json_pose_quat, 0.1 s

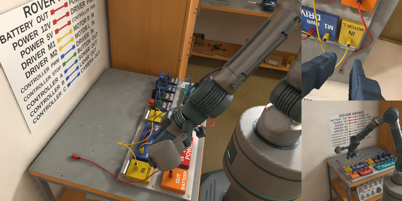R 460 289 185, 48 3 -88, 1 100 4, 26. Base. Camera 391 710 726, 16 -75 -65, -97 -25 5
{"arm": {"position": [0.460, 0.289, 0.185], "rotation": [0.246, 0.009, 0.969, 0.019], "gripper": 0.026}, "base": [0.000, 0.000, 0.000]}

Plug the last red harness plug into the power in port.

{"arm": {"position": [0.521, 0.290, 0.196], "rotation": [0.314, 0.029, 0.949, -0.001]}}
